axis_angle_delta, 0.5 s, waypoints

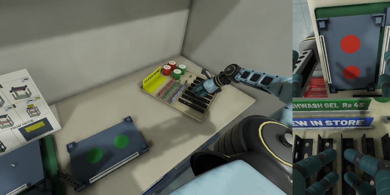R 370 -626 914, 56 13 -81, 23 -97 0, 8, tips 19 -13 130, 19 11 130, -19 12 129, -19 -11 129. L 333 397 1057, -1 -8 -100, 99 -17 0, 112, tips 19 66 131, 19 -66 131, -19 -66 131, -19 66 131. Base. Head -39 46. Camera 114 -52 1446, 54 -44 -72, -63 -78 0

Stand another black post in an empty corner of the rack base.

right position: -0.1 0.0 -1.7; rotation: -0.51 0.03 0.86 0.4; gripper: 1.4; thumb: 0.0 -0.2 0.0; index: 0.0 0.4 0.1; middle: 0.0 0.3 0.1; ring: 0.0 -0.3 0.1
left position: 0.0 0.1 0.0
base: 0.0 0.0 0.0
head: 0.6 0.1
